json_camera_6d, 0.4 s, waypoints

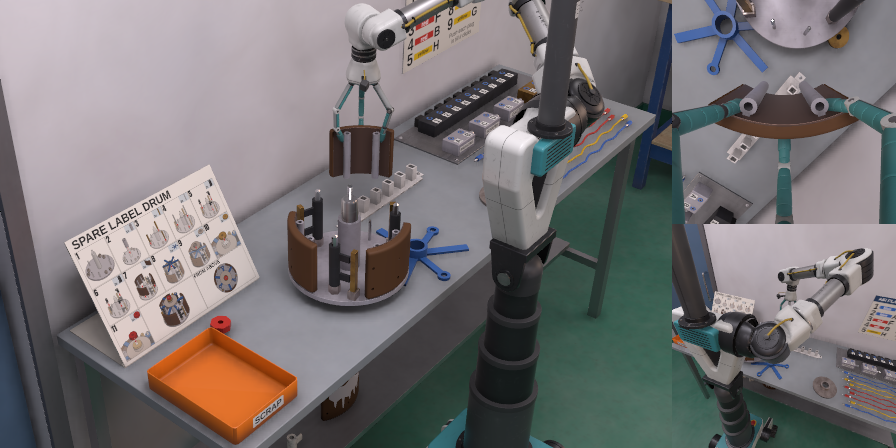R 64 -229 2483, -1 83 56, -87 -29 40, 65, tips 0 -54 199, 47 27 199, -6 4 199. Base. Camera 1463, 1 -83 -56
{"arm": {"position": [0.064, -0.229, 2.483], "rotation": [-0.493, 0.485, -0.722, -0.870, -0.287, 0.401], "gripper": 0.065, "thumb": [0.000, -0.054, 0.199], "index": [0.047, 0.027, 0.199], "middle": [-0.006, 0.004, 0.199]}, "base": [0.000, 0.000, 0.000]}

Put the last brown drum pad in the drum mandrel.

{"arm": {"position": [0.056, -0.193, 2.386], "rotation": [-0.626, 0.428, -0.652, -0.780, -0.357, 0.515], "gripper": 0.050, "thumb": [0.000, -0.037, 0.198], "index": [0.026, 0.013, 0.196], "middle": [0.013, -0.009, 0.190]}, "base": [0.000, 0.000, 0.000]}
